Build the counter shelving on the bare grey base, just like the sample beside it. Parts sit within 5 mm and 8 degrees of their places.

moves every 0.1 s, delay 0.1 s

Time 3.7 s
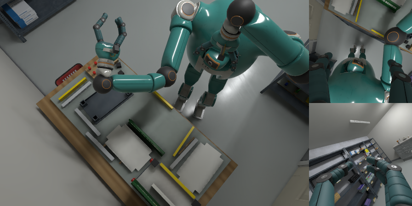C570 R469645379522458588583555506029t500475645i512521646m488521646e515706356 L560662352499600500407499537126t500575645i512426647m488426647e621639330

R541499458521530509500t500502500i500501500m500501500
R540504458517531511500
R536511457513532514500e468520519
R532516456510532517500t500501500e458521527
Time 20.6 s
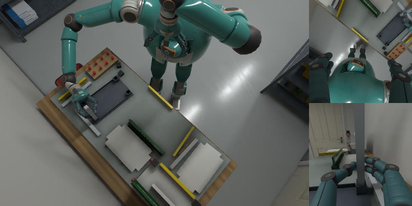C570 R426741323560498420420497440016t500483644i512516646m488515646e397718441 L514662366499600500401499516126t500575645i512426647m488426647e579639357

Rt500498500
R500500501t500499500
R497501504t500499500m500502500
R494501509t500498501i500501501
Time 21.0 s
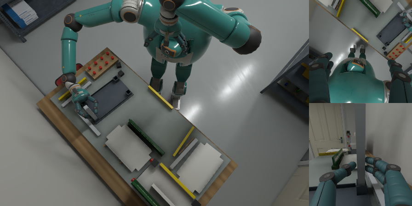C570 R426741324560498420420497440020t500481644i512518645m488518646e397718441 L514662366499600500401499516126t500575645i512426647m488426647e579639357

R489500515i500502501m500502501
R486500518498499501500t500498501m500502501
R486499517492495508500t500498500
R487498514485490516500i500501500
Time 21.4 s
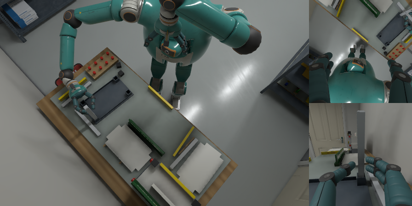C570 R421741331562497422422490438024t500479645i512520646m488520646e396716445 L514662366499600500401499516126t500575645i512426647m488426647e579639357

R489496510480487522500t500499500m500501500
R490496509478486524500
R491495509477486525500
R491494509477486524500
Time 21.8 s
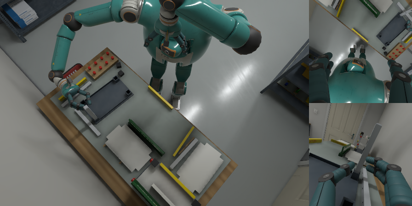C570 R417739336577499436446445436026t500478645i512521646m488521646e396717440 L514662366499600500401499516126t500575645i512426647m488426647e579639357

R490493508477485524500
R490494508477485525500
R491494508477486525500
R491493509477486525500
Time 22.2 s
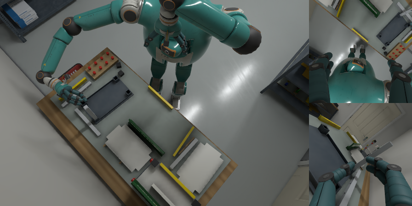C570 R413737340587511453486413454026t500478645i512521646m488521646e397715432 L514662365499600500401499516126t500575645i512426647m488426647e579639357

R491493509477485525500
R491493509477485525500
R491493509477486524500
R491494510477486524500
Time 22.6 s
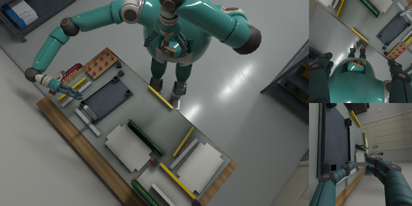C570 R409734344588530464528405488026t500478645i512521646m488521646e396710429 L514662366499600500401499516126t500575645i512426647m488426647e579639357

R491495510477486525500
R491496510477485525500
R491496511477485524500
R491498511478484523500
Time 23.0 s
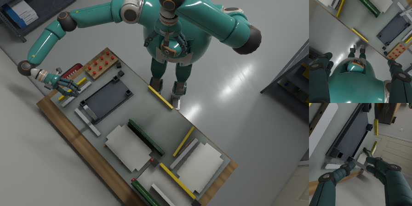C570 R405733349580551468559424528026t500478645i512521646m488521646e394703433 L514662366499600500401499516126t500575645i512426647m488426647e579639357

R491499510481478520500
R491500509486471517500
R491502507488469515500
R491503507489468514500
